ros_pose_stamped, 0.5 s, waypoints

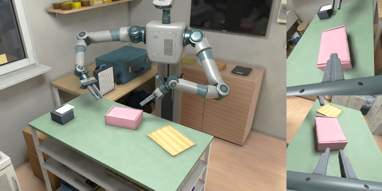R 514 -370 146, 32 75 -58, 94 -32 12, 29. L 517 -38 153, 23 -75 -63, -97 -11 -22, 0. Base. Camera 1900 463 1000, -83 -30 -47, -33 94 -2
right_pose: {position: {x: 0.5142, y: -0.3697, z: 0.1464}, orientation: {x: -0.707, y: -0.540, z: -0.399, w: 0.222}}
right_gripper: {position: 0.0285}
left_pose: {position: {x: 0.5166, y: -0.0384, z: 0.1530}, orientation: {x: 0.640, y: -0.635, z: 0.381, w: 0.205}}
left_gripper: {position: 0.0000}
base: {forward: 0.0000, left: 0.0000, turn_left: 0.000}

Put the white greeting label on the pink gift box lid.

right_pose: {position: {x: 0.5197, y: -0.4532, z: 0.1541}, orientation: {x: -0.841, y: -0.115, z: -0.409, w: 0.334}}
left_pose: {position: {x: 0.5446, y: -0.0463, z: 0.1538}, orientation: {x: 0.674, y: -0.608, z: 0.355, w: 0.224}}
left_gripper: {position: 0.0001}
base: {forward: 0.0000, left: -0.0005, turn_left: 0.000}
